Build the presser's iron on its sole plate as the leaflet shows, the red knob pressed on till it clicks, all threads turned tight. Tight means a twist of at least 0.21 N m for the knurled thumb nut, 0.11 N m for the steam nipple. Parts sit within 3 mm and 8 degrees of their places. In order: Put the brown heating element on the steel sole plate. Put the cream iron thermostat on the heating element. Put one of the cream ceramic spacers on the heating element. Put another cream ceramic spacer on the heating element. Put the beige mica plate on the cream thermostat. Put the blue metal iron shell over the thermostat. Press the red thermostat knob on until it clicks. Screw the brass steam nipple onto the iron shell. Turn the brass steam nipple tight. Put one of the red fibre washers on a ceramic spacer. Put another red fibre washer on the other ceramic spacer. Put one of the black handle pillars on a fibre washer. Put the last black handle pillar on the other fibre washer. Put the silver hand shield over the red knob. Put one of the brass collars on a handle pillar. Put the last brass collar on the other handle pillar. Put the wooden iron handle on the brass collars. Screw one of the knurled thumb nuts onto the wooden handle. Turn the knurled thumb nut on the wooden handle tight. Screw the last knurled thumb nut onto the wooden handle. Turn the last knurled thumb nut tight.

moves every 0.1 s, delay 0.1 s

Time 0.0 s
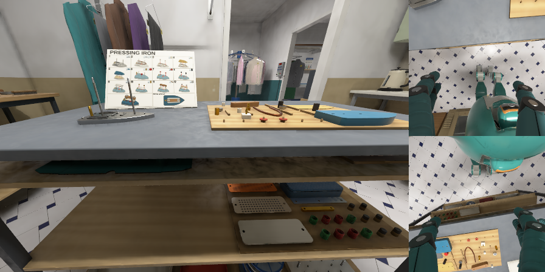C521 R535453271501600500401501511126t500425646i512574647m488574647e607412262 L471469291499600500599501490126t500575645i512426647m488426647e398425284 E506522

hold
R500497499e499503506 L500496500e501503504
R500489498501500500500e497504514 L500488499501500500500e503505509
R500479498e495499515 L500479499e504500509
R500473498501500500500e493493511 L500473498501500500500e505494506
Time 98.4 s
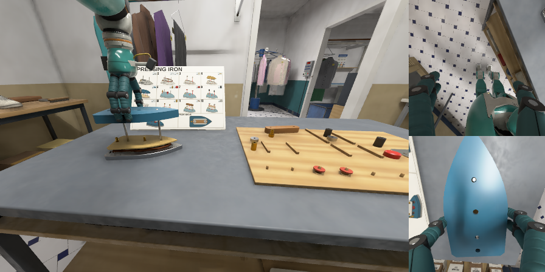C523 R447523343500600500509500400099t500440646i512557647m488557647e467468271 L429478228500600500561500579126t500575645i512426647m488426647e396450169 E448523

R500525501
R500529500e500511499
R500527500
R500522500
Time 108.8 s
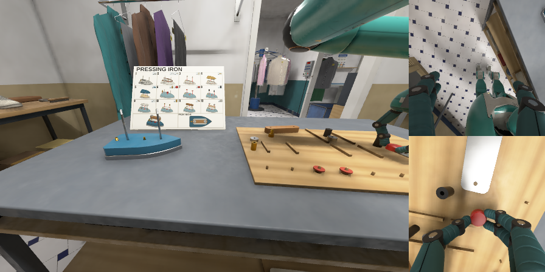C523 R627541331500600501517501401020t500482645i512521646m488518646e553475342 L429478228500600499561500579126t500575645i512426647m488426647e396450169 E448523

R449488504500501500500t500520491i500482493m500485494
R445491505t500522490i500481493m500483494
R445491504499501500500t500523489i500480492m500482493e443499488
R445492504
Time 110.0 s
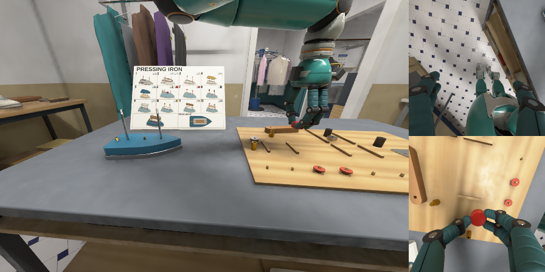C523 R558527336501600500514500401020t500482645i512520646m488518646e486468314 L429478228500600499561500579126t500575645i512426647m488426647e396449169 E448523

R445492504
R445492505
R445491505499501500500
R446491504
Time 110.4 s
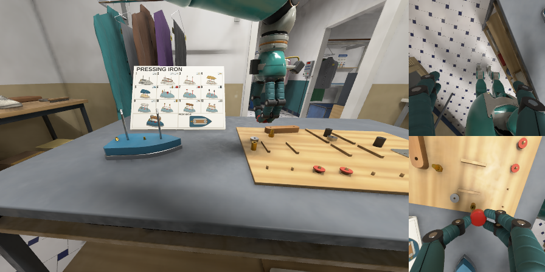C523 R534524338501600499513499401020t500482645i512520646m488518646e473466294 L429478228500600499561500579126t500575645i512426647m488426647e396449169 E448523

R446492504500501501500
R446492504500501501500
R445491505
R445492505500501500500e496495478
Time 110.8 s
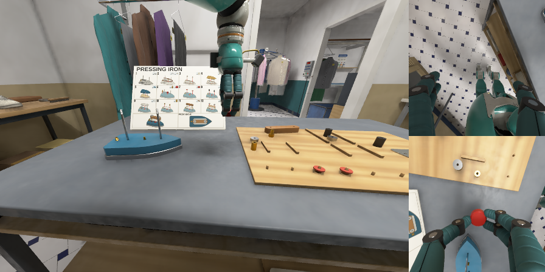C523 R510520340501600498512498401020t500482645i512520646m488518646e468466279 L429478228500600499561500579126t500575645i512426647m488426647e396449169 E448523

R445492504
R445492504
R446492504499501501500
R446493505
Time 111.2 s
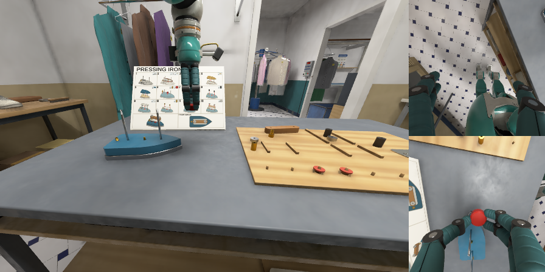C523 R486517342502600498511498401020t500482645i512520646m488518646e467465271 L429478228500600499561500579126t500575645i512426647m488426647e396450169 E448523

R446496505500501500500
R447498504
R451499504500501501500
R463500503
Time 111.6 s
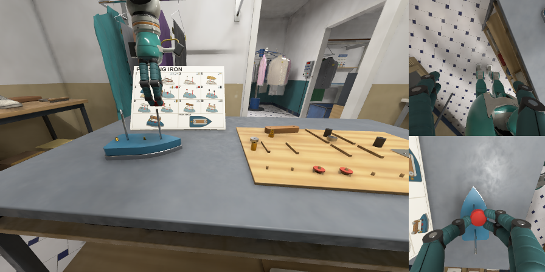C523 R462514343503600497510497400020t500482645i512520646m488518646e467464271 L429478228500600499561500579126t500575645i512426647m488426647e396450169 E448523

R477500503
R489500502
R496500500t500522490i500479491
hold
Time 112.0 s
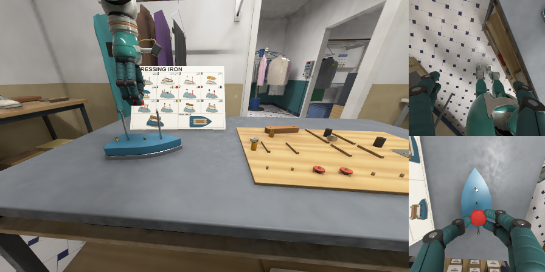C523 R451514344502600497509497400020t500482645i512520646m488518646e467464274 L429478228500600499561500579126t500575645i512426647m488426647e396450169 E448523

hold
R500506501
R500515501
R500526500501500500500
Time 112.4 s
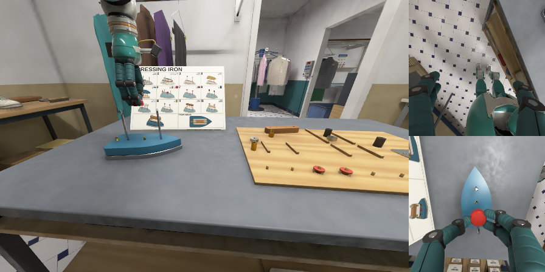C523 R450516344501600497509497400020t500482645i512520646m488518646e467466274 L429478228500600500561500579126t500575645i512426647m488426647e396450169 E448523

R500534499
R500537500
R500536500e500514500
R500529500
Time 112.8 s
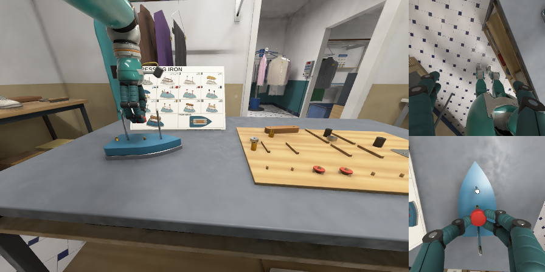C523 R450529344501600498509498400020t500482645i512520646m488518646e467472273 L429478228500600499561500579126t500575645i512426647m488426647e396450169 E448523

R500519500
R500509500
hold
hold
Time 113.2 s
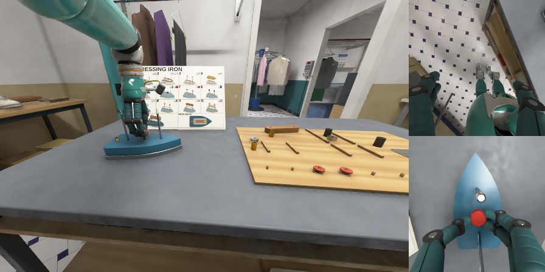C523 R450538344501600498509498400020t500482645i512520646m488518646e467475273 L429478228500600500561500579126t500575645i512426647m488426647e396449169 E448523

R500500500
hold
R500502500
R500504500
R500505500
R500505500
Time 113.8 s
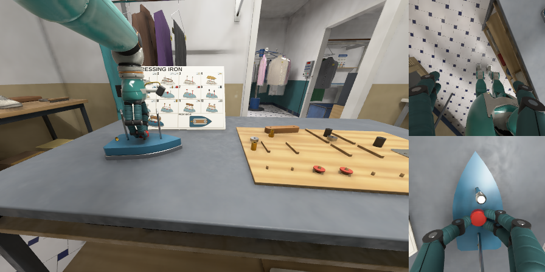C523 R450539344501600498509498400020t500482645i512520646m488518646e467476273 L429478228500600499561500579126t500575645i512426647m488426647e396450169 E448523

R500505500
R500504500
R500503500
hold
